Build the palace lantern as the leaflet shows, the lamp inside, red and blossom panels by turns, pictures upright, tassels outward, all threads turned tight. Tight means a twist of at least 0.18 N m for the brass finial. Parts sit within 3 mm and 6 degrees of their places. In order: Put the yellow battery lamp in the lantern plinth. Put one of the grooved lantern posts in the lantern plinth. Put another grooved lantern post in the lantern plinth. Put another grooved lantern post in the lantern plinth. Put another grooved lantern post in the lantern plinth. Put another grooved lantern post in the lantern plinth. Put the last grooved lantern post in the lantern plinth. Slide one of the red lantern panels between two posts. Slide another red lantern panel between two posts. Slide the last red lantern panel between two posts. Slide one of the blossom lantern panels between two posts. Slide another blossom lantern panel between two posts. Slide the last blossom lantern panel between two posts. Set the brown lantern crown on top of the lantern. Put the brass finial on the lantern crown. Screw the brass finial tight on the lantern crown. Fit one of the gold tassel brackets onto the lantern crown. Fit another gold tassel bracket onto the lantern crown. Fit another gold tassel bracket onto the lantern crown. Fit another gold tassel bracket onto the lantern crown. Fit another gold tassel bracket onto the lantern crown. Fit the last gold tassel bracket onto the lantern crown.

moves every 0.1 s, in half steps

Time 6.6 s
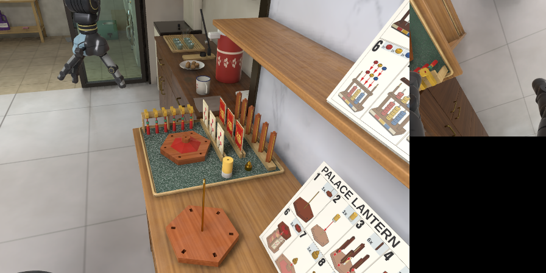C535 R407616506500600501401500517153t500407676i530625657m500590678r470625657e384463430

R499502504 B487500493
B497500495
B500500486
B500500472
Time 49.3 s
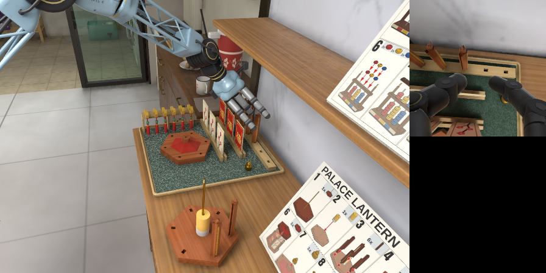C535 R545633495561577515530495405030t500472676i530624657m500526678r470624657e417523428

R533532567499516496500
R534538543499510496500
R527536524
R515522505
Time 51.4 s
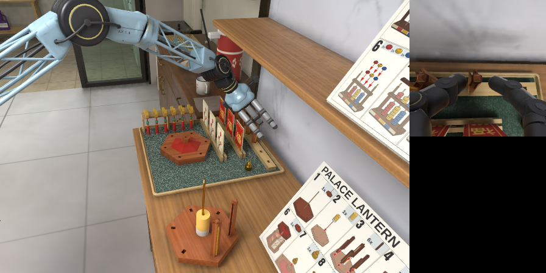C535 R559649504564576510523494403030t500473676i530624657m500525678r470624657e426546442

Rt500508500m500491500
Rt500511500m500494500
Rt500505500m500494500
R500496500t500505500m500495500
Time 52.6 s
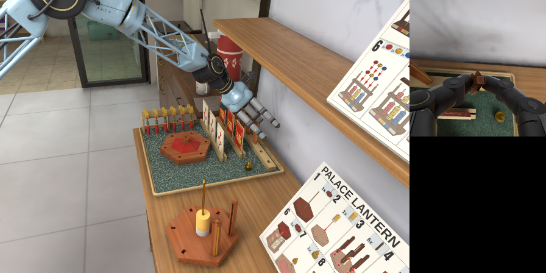C535 R553638485569571517529495404008t500483675i530610668m500515678r470610668e417527433

R428474385501500494500i500492505r500492505
R417480389500506498500i500492505r500492505
R408486397500512500500i500492504r500492504
R401492404498516502500
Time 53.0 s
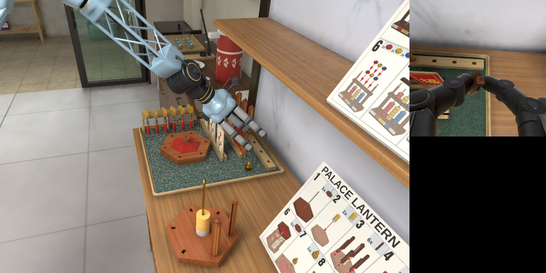C535 R539633464572568517527495404008t500483675i530601674m500515678r470601674e399512433

R396498411497520505500
R395500414497524507500i500497501r500497501
R395502414496526509500
R396502411496526509500
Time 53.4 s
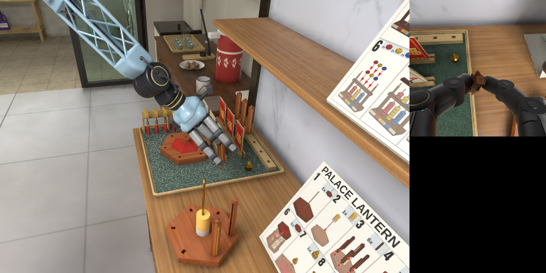C535 R515633443571570505512496401008t500483675i530595676m500515678r470595676e381505437

R403502406496528511500
R409504403498530511500
R422504394498534513500
R434506386498538513500
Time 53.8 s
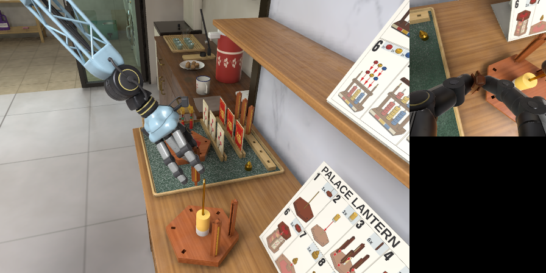C535 R495633421565575491491496400008t500483675i530595676m500515678r470595676e369499435

R457510378498542511500
R477516372498546509500e517510505
R495520371497548505500
R505522371498548500500
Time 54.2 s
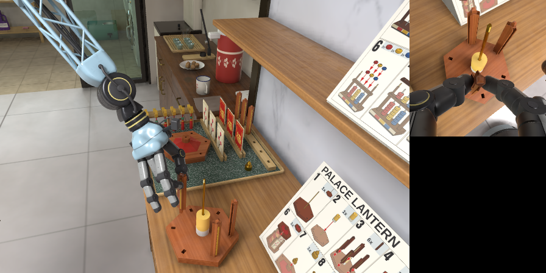C535 R489636395556578472462495408008t500483675i530595676m500515678r470595676e371500435

R512522388498544498500
R515520406495538497500
R513522437495526497500e545548545
R510524464496514499500e535540536
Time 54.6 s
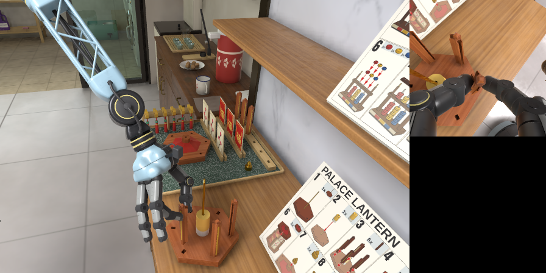C535 R491641375548577458439495421008t500483675i530595676m500515678r470595676e382508441

R505516485498506500500
hold
hold
R500500500
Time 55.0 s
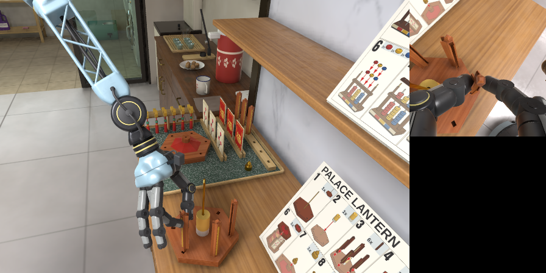C535 R492643373547577456437494423008t500483675i530595676m500515678r470595676e385511443

hold
hold
R499502504498502500500
R498506509496502501500
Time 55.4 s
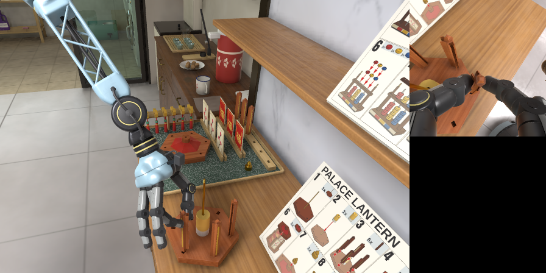C535 R492643373546577455437493423008t500483675i530595676m500515678r470595676e385512444

R498508509
R499508504
R500508500
R500506500
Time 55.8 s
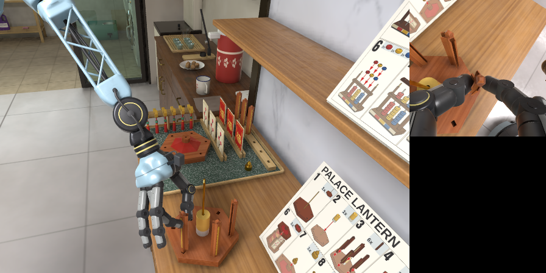C535 R491645374546576454436492423008t500483675i530595676m500515678r470595676e385514447

R500506500
R500506500
R500510500
R500514500
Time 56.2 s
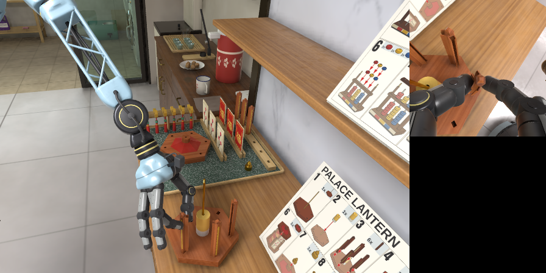C535 R491647374546576454436492423008t500483675i530595676m500515678r470595676e386515448

R500520498
R500520498
R500514500
hold
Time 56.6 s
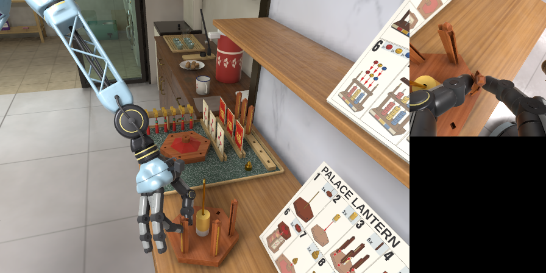C535 R491649374546576454436492423008t500483675i530595676m500515677r470595676e388517449

hold
hold
R500504498t500514494m500478490
R500502498t500505498m500492497
Rt500499500m500500501
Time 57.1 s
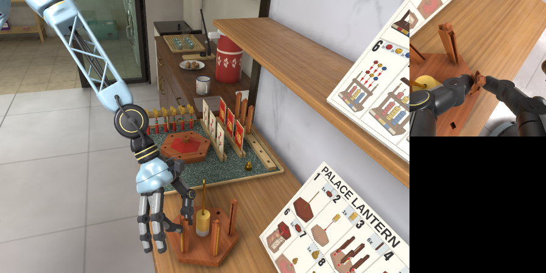C535 R491649374546576454436492423010t500483675i530595676m500516678r470595676e388517449

R500502500m500501500
Rt500499500
Rt500499500m500500499
R500496500t500497500m500502499
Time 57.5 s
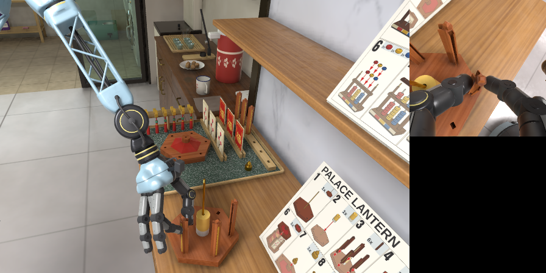C535 R491649374546576454436492423014t500481675i530595676m500518678r470595676e388517449

R500490500t500492500i500510495m500507499r500510495
R500474500t500490500i500519489m500508500r500519489
R498458500t500494500i500520488r500520488
R497442507i500518488r500518488
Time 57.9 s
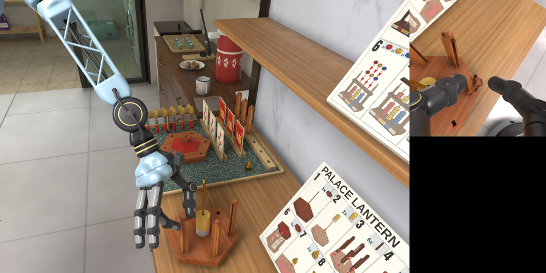C535 R491643374546576454436492423029t500473675i530614665m500525678r470614665e385514447

R497436515500498502500i500511492r500511492
R492446536503494504500i500507494r500507494
R490462557503492506500i500504496r500504496
R498474588503490506500e458478491
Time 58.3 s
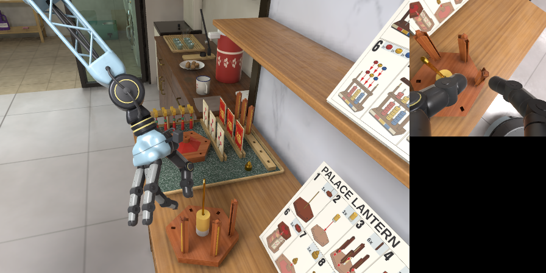C535 R489633383546578458440492420030t500473675i530623658m500526678r470623658e374506443

R510480610503488504500
R518484623503488504500i500501499r500501499
R523488628502488502500
R530490629500486500500
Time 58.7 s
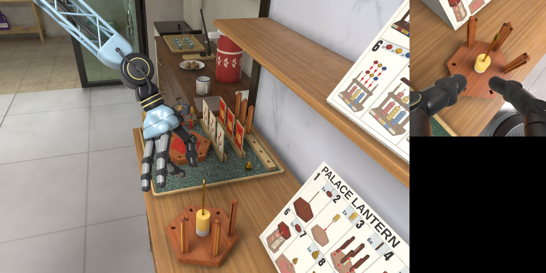C535 R493630409548580463447492415030t500473675i530624657m500526678r470624657e368506445

R536492628500484500500
R541494627502480498500e502518520
R543498626501478496500e508518519
R547498624499476496500
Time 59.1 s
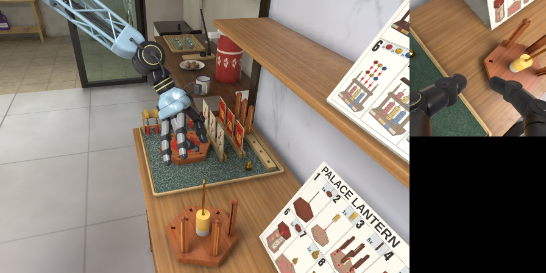C535 R502628436554579469459492409030t500473675i530624657m500526678r470624657e367511451

R549500625499474494500
R553502620501472494500
R554502616501472494500
R558502615501472494500
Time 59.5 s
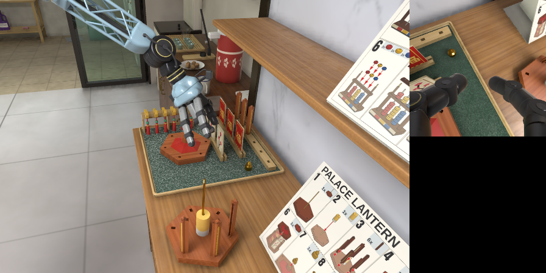C535 R513629461561576479477492403030t500473675i530624657m500526678r470624657e371517457

R558504617501470492500e539526511
R560506617502470491500e544526506
R560506615503470493500
R562510617503470495500
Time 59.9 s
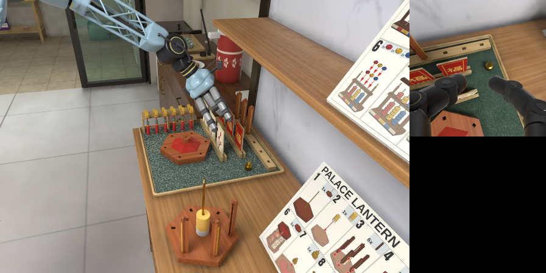C535 R525630487567574492497492400030t500473675i530624657m500526678r470624657e380524460

R564512614504470497500
R567514612504470499500
R566516606502472500500
R563524590502476500500
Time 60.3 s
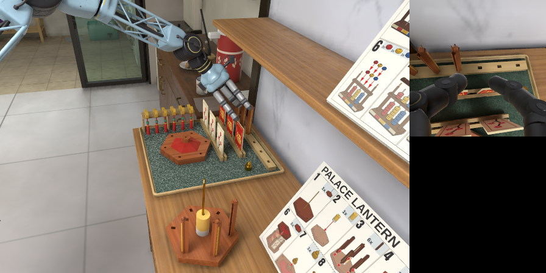C535 R538633510567574505516492402030t500473675i530624657m500526678r470624657e395533460

R560532570502482502500
R550536542504488501500
R538536517
R519522505
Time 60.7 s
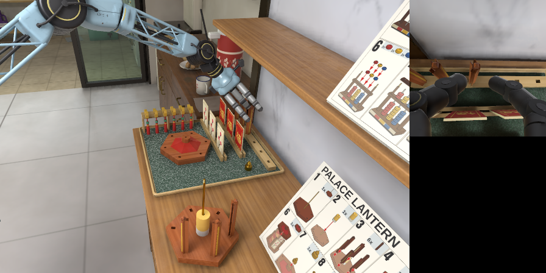C535 R547640519566575510523494403030t500473675i530624657m500526678r470624657e407544460

hold
hold
hold
R514516499
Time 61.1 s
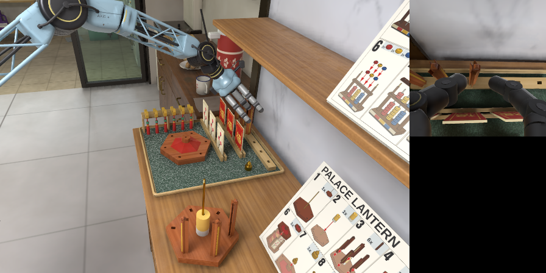C535 R548641519566574511523494403030t500473675i530624657m500526678r470624657e408545460

R527532503
R531544504
R525538506
R513520504
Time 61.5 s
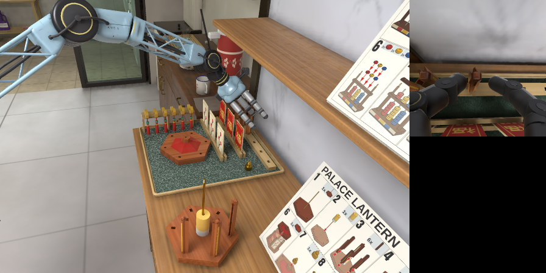C535 R553649520566574511523494403030t500473675i530624657m500526678r470624657e413553461

R506508501
R502500498
R502500498500500498500
hold
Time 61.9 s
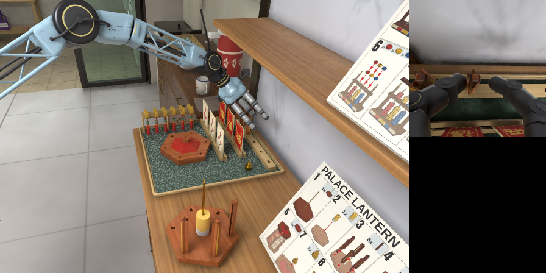C535 R554649519567574511523494403030t500473675i530624657m500526678r470624657e413554461

hold
R502502500m500499500
R504506499t500504500m500496500
Rt500507500m500492500
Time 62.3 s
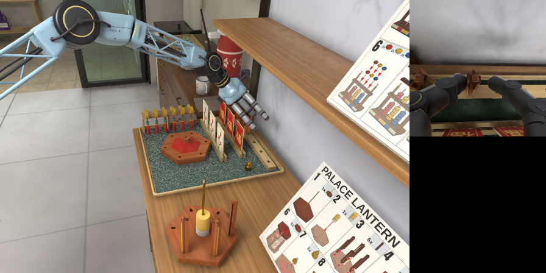C535 R554650519567574511523494403026t500474675i530624657m500523678r470624657e414555461

Rt500510500m500490500
Rt500502500i500500501m500497499r500500501
R500496500t500510497i500497503m500484494r500498503
R500482500t500501500i500500501m500498500r500500501
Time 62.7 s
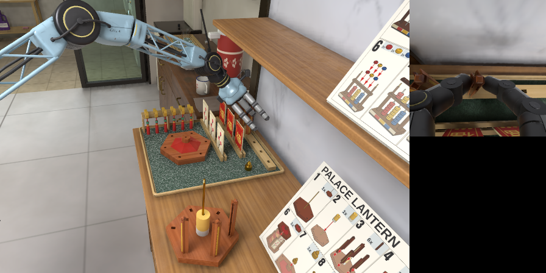C535 R554650520567574511523494403011t500481675i530623658m500515676r470624657e414555461

R500466498t500503499m500497499e501478486
R501462484500496500500t500513495i500496504m500482492r500497502e504464475
R503470463500492500500t500523489i500493506m500468482r500493506
R504478434502484500500t500525487i500493506m500464479r500492506
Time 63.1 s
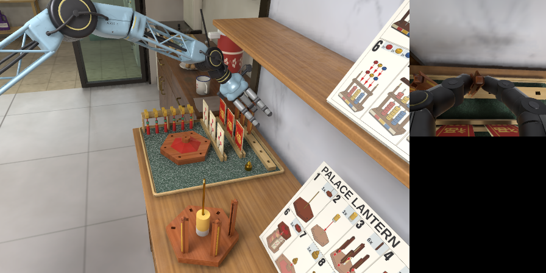C535 R555643515566573514527494404008t500482674i530619662m500514676r470620661e414549457

R506478409502478500500t500525488i500492506m500464480r500492506
R501478404500476500500i500492506r500492506
R498480411500476502500i500492506r500492505e528432397
R495482418500476502500i500492505r500492505e530444395
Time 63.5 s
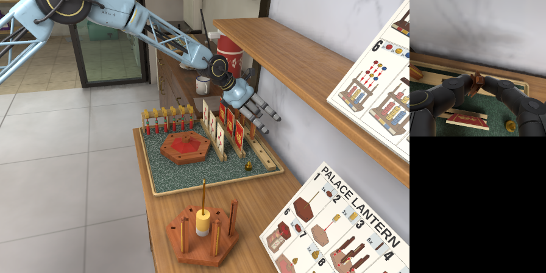C535 R555639496564573524542493410008t500483674i530610669m500514676r470609669e419533438

R497482417500478502500i500495503r500492505e530450389
R494482422499478504500r500492505e532458386
R491484428499478504500i500496502r500492505e530466385
R491484428499476504500e526472387
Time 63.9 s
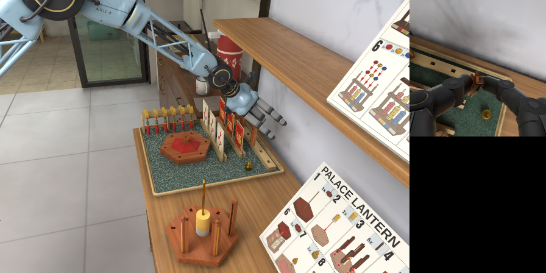C535 R553636481558574533556493417008t500483674i530604672m500514676r470600675e425524417

R488490435499474504500i500495503r500497501e527480389
R486494446501474504500i500495502r500499500e527488393
R485498452501474504500e524496398
R485496452500474502500i500497501r500497501e521500403
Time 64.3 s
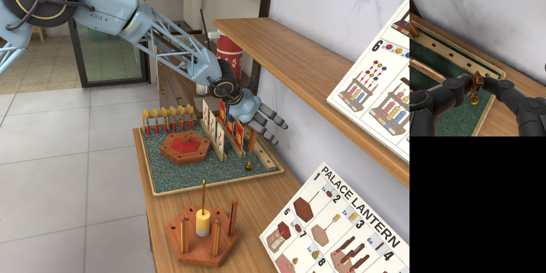C535 R550635470550576542570493429008t500483674i530598675m500514676r470598675e429521396

R485496452500472502500i500496502e519504405
R485500450502470502500e521510403
R484502446502466502500e520516401
R482502444502464502500e517520405
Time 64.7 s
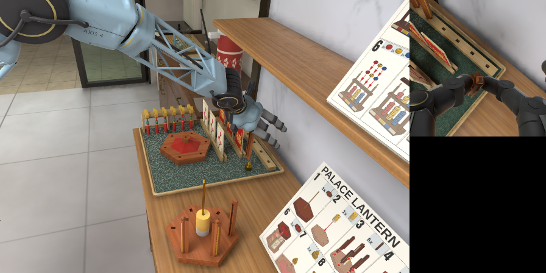C535 R546635459540576552584493446008t500483674i530595677m500514676r470595676e432521377

R480504445502462502500e515522416
R474508438504454501500e519528415
R470510424504442501500e523540404
R466510413506434501500e528556399
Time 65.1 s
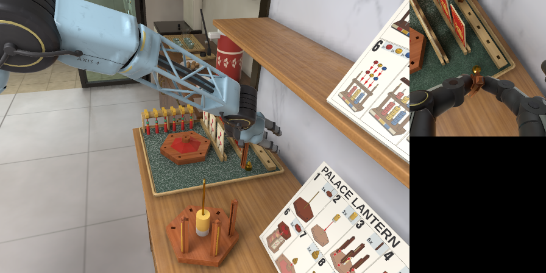C535 R540636446520575563597492478008t500483674i530594677m500514676r470595676e436526360

R463514407507426503500
R460516406507422503500
R458518402505422503500
R456516402505422503500
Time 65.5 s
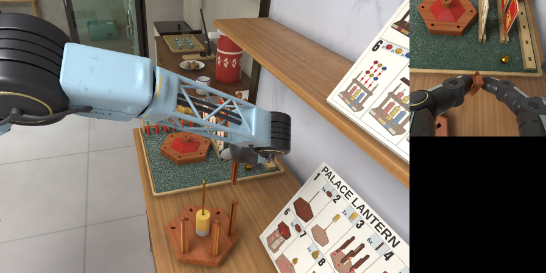C535 R531639426484573567595492531008t500483674i530594677m500514676r470595676e442540344

R454514405503422506500
R457512412499428504500
R462506426496440501500
R468504445494456499500
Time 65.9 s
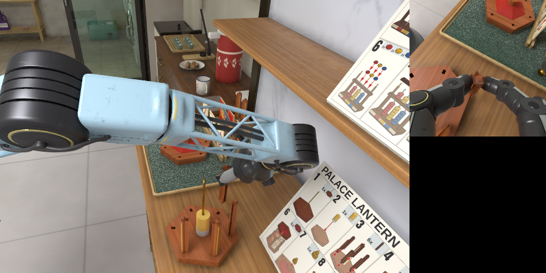C535 R522640409456573552571492570008t500483674i530594677m500514676r470595676e447551343

R477512464494472499500
R487516482496484501500
hold
hold
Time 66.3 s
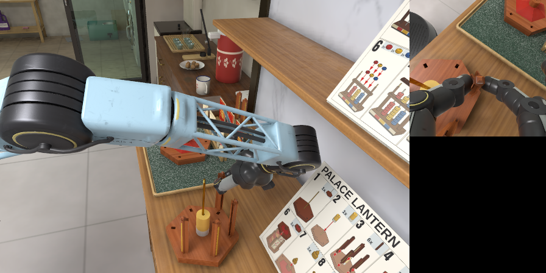C535 R519642405452574546564493577008t500483674i530594677m500514676r470595676e448552343

hold
R496510503500498498500
R496518503
R496518501
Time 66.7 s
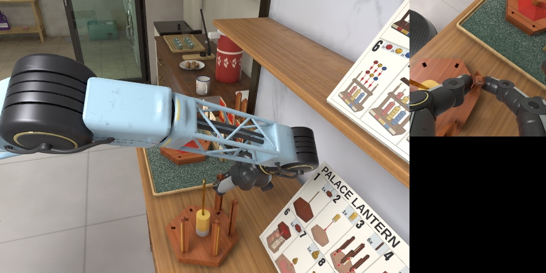C535 R519645406452575546563493577008t500483674i530594677m500514676r470595676e448552343

R500510498
R500506498
R500506500
R500512500
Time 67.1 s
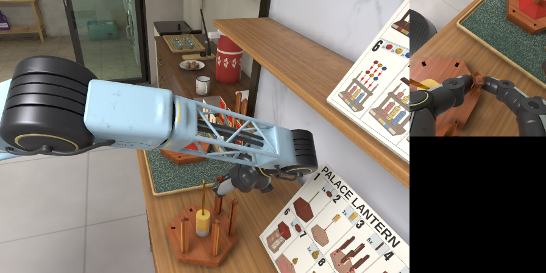C535 R519646406452575546563493577008t500483674i530594677m500514676r470595676e449553343

R500518500
R500526500
R498534500500502500500
R498526500
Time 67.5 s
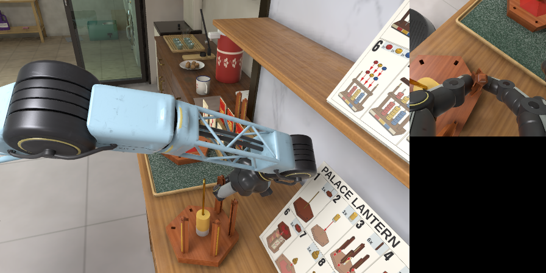C535 R519649406452574546563493577008t500484674i530594677m500515676r470595676e449554343

hold
Rm500463478
hold
R500502500
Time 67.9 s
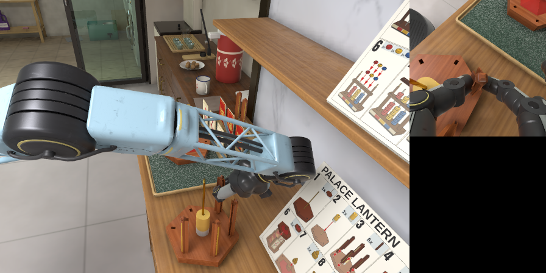C535 R519650405452575546563493577007t500484674i530594677m500514676r470595676e449555343

R500488500
R500472500
R498476500
hold
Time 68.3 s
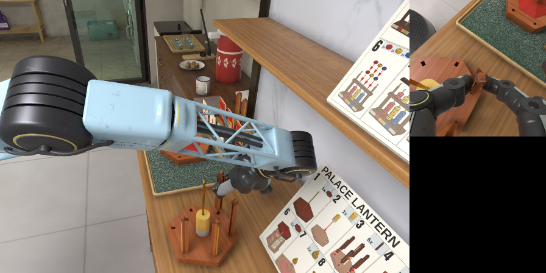C535 R519646406452575546563493577008t500484674i530594677m500514676r470595676e449553343

hold
hold
R500506502500498498500
R500514502
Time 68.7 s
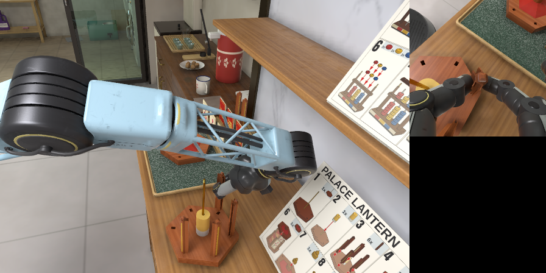C535 R519647406452575546563492577008t500484674i530594677m500514676r470595676e449553343

R500514500
R500508500
R500506500
R498508502
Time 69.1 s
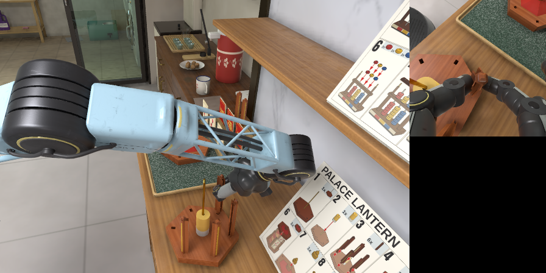C535 R519649406452575546563492577008t500484674i530594677m500514676r470595676e449554343

R498510500
R500514500
R500518500
R500520500
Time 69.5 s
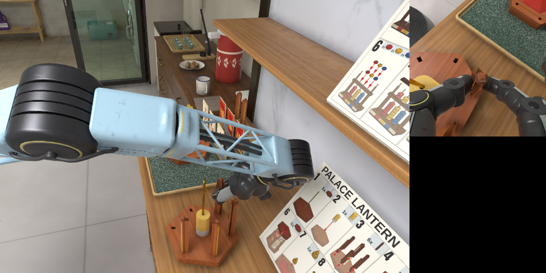C535 R519653406452575546563492577008t500484674i530594677m500514676r470595676e450555343

R500512500
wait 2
R500502500t500517492m500471485
R500500500t500506498m500489496
Rt500499500m500499500
Rm500501500
R498500500
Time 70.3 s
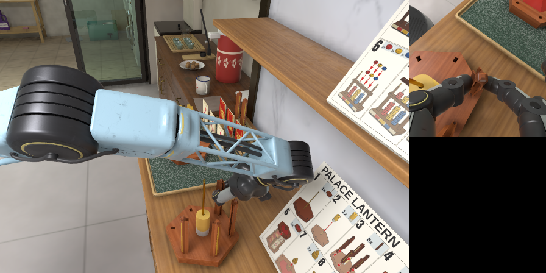C535 R519653406452575546563492577012t500482674i530594677m500517677r470595676e450556343

R498498500t500500499m500500499
R500494500t500497499m500501499
R500490502t500492500i500510495m500506500r500510495
R500474500503500504500t500490502i500517491m500508501r500517491
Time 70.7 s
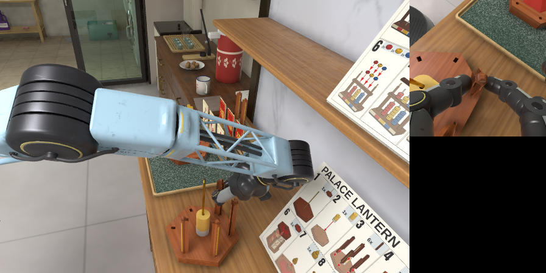C535 R519652406452575546563492577017t500479674i530597676m500519676r470597675e450555343

R500456500505500507500t500493502i500521487r500517490e499502492
R502438500508500511500t500497501i500518487m500503501r500516489
R501434504508502513500i500513490r500514490
R502446520508508511500i500508493r500510492
